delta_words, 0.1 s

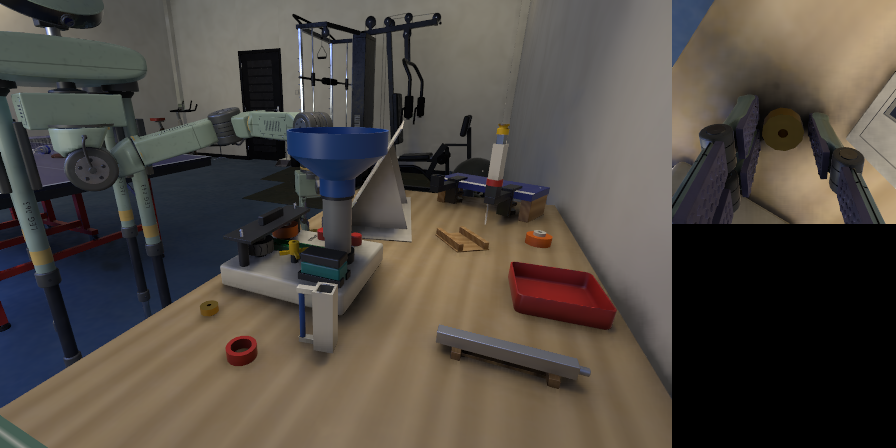R -51 294 782, 0 100 0, 96 0 27, 35. Base. Camera 313, 0 34 94, 100 0 0

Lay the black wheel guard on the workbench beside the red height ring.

R up 1 tipaway 0 open 5
